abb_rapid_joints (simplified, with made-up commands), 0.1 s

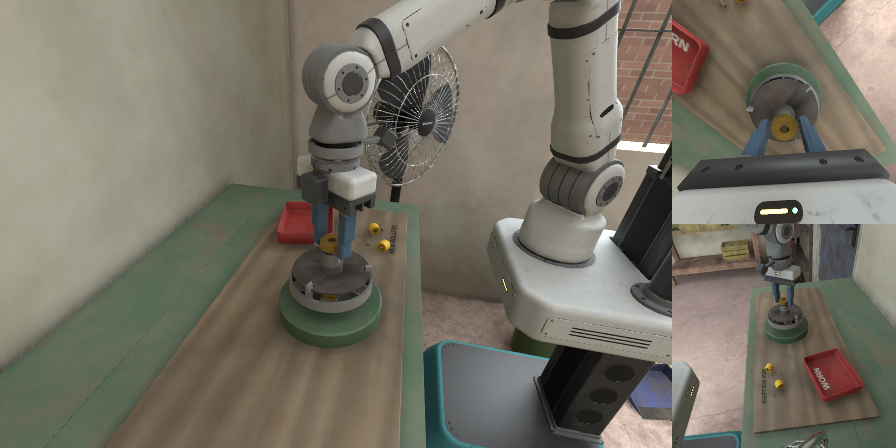R joints -36 25 94 0 61 162, 503 322 142, 0 0 -100, -81 59 0, 43. Torso joints 397. Camera 416 734 413, 17 -85 -50, -98 -22 3
MoveAbsJ [-36.0,25.3,93.9,0.1,60.6,161.9], v10, fine, tool0;
g_MoveTo 42.8;
Set_torso [397.0];

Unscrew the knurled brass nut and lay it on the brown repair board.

MoveAbsJ [-36.0,25.3,93.8,0.1,60.8,161.9], v10, fine, tool0;
g_MoveTo 2.8;
